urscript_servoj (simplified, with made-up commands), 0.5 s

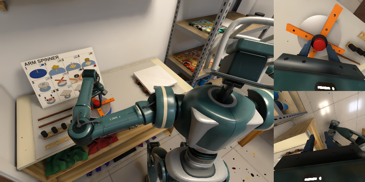R joints 96 61 -77 116 -79 105 125, 390 -256 189, -1 0 -100, -92 -38 1, 34. L joints 97 115 -92 113 -91 95 -138, 233 552 99, 0 0 -100, -70 71 0, 52. Torso joints 342. Base. Camera -327 345 771, 70 -4 -71, -1 -100 5
right: servoj([1.6679, 1.0577, -1.3470, 2.0251, -1.3801, 1.8262, 2.1755])
right: rq_move(175)
left: servoj([1.6967, 2.0138, -1.6141, 1.9644, -1.5915, 1.6586, -2.4125])
left: rq_move(134)
set_torso([0.342])
set_base([0.000, 0.000, 0.0000])

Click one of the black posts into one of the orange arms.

right: servoj([1.6669, 1.0577, -1.3476, 2.0249, -1.3810, 1.8255, 2.1752])
left: servoj([1.7368, 1.8782, -1.5194, 1.9660, -1.5332, 1.7838, -2.3569])
set_base([0.000, 0.000, 0.0003])
